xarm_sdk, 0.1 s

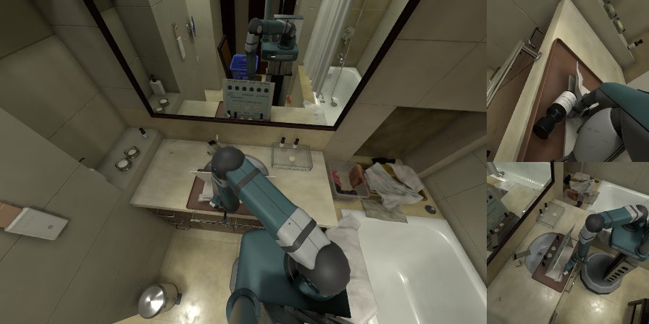R 343 365 807, 18 -11 -98, 37 93 -3, 46, tips 15 6 124, 16 92 125, 6 44 74. Base. Head 8 55. Camera 12 185 1754, 57 8 -82, 14 -99 0
arm.set_servo_cartesian([343.4, 364.9, 807.0, -178.1, 12.2, 158.5])
arm.set_gripper_position(411)
arm.move_thumb(15.5, 6.4, 124.5)
arm.move_index(16.1, 91.8, 124.8)
arm.move_middle(6.3, 43.9, 73.9)
base.move(0.0, 0.0, 0.0)
head.move(8.0, 54.9)

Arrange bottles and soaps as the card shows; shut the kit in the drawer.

arm.set_servo_cartesian([344.1, 356.1, 807.3, -178.1, 12.1, 157.5])
arm.set_gripper_position(277)
arm.move_thumb(15.3, 6.0, 124.5)
arm.move_index(14.1, 80.3, 125.8)
arm.move_middle(6.3, 43.1, 73.2)
head.move(8.0, 54.8)
